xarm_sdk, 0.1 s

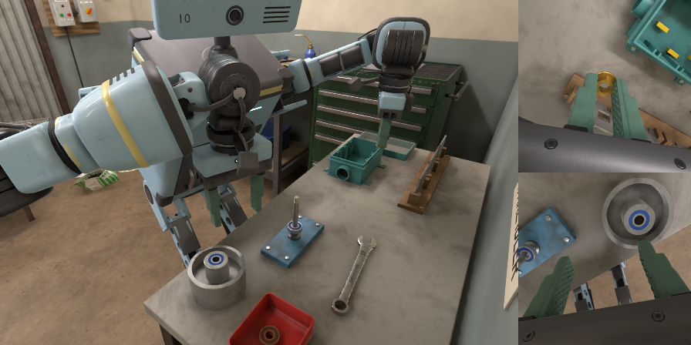R 437 -209 1013, 0 1 -100, -19 -98 -1, 65. L 458 222 1017, -1 0 -100, -50 86 0, 16. Base. Camera 769 -451 1323, -65 57 -50, 67 74 -1
right.set_servo_cartesian([436.9, -208.6, 1013.1, -179.5, 0.2, -10.8])
right.set_gripper_position(501)
left.set_servo_cartesian([458.3, 222.0, 1017.3, 179.8, -0.4, -149.7])
left.set_gripper_position(125)
base.move(0.0, 0.0, 0.0)

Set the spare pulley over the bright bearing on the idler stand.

right.set_servo_cartesian([435.0, -246.6, 998.7, -179.7, 0.3, -10.8])
left.set_servo_cartesian([458.3, 221.9, 1017.4, 179.8, -0.3, -149.7])
left.set_gripper_position(63)
base.move(-0.1, 0.0, 0.0)
